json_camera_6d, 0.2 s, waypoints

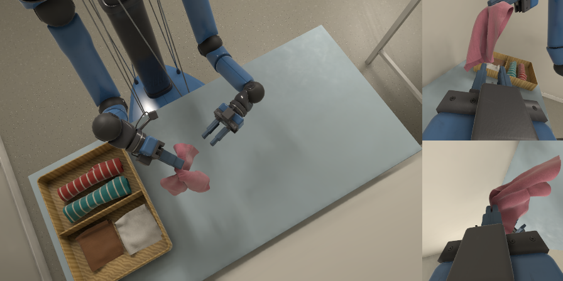R -95 67 936, 81 46 37, -45 8 89, 2. L -5 -7 1083, -68 71 -15, -72 -64 27, 28. Base. Camera 1318, -4 -31 -95
{"right": {"position": [-0.095, 0.067, 0.936], "rotation": [-0.380, 0.884, -0.274, -0.452, 0.082, 0.888], "gripper": 0.002}, "left": {"position": [-0.005, -0.007, 1.083], "rotation": [-0.096, -0.288, -0.953, -0.723, -0.638, 0.265], "gripper": 0.028}, "base": [0.000, 0.000, 0.000]}

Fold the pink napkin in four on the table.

{"right": {"position": [-0.095, 0.067, 0.936], "rotation": [-0.360, 0.891, -0.278, -0.457, 0.091, 0.885], "gripper": 0.000}, "left": {"position": [-0.009, -0.004, 1.081], "rotation": [-0.095, -0.288, -0.953, -0.721, -0.640, 0.265], "gripper": 0.028}, "base": [0.000, 0.000, 0.000]}
